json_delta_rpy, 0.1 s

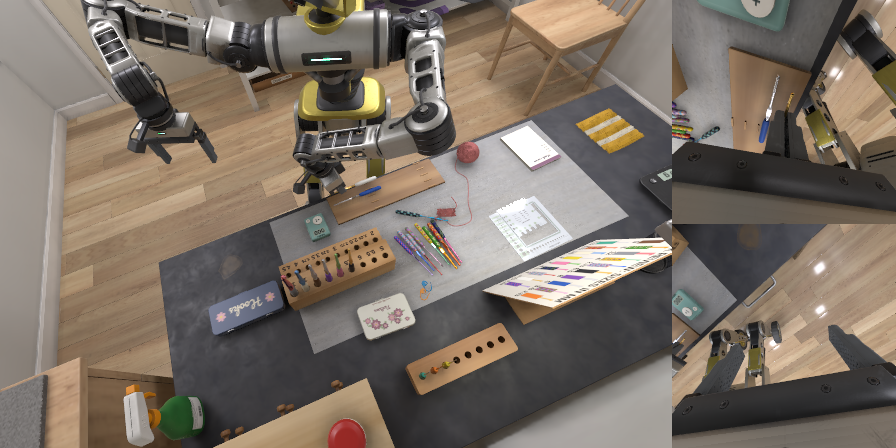R 323 -336 253, 0 0 -100, 0 -100 0, 110. L 280 17 53, -12 30 -95, -88 -47 -4, 2. Base. Camera 822 113 835, -47 -12 -87, -6 99 -10

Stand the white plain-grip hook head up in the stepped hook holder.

{"left": {"position": {"x": 8.7, "y": -3.7, "z": 13.4}, "rotation": {"roll": -3.7, "pitch": -4.7, "yaw": 2.8}, "grip": 0.00}}
